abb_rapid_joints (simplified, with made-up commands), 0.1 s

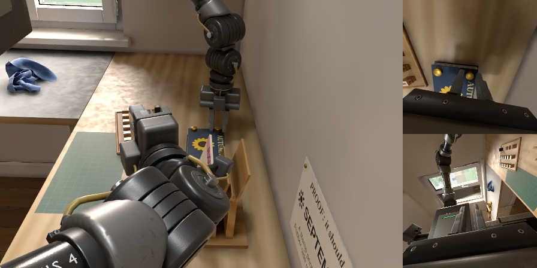R joints 61 50 -85 107 -22 53 -39, 392 -100 317, -40 92 0, 0 0 -100, 16. L joints 83 32 -128 78 -49 3 -137, 545 336 42, 0 0 -100, 100 -10 0, 26. Torso joints 812. Base. Camera 484 -581 602, 1 84 -54, 100 1 4
T_ROB_R: MoveAbsJ [61.4,49.7,-84.9,106.6,-21.6,53.1,-39.3], v10, fine, tool0;
T_ROB_R: g_MoveTo 16.0;
T_ROB_L: MoveAbsJ [83.3,32.1,-127.5,77.8,-48.5,2.7,-137.2], v10, fine, tool0;
T_ROB_L: g_MoveTo 26.3;
Set_torso [812.3];
Set_base [0.0,0.0,0.0];

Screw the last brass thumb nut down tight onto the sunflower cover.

T_ROB_L: MoveAbsJ [80.7,33.5,-121.5,77.0,-52.5,0.3,-115.5], v300, fine, tool0;
T_ROB_L: g_MoveTo 28.5;
Set_base [0.1,0.0,0.0];
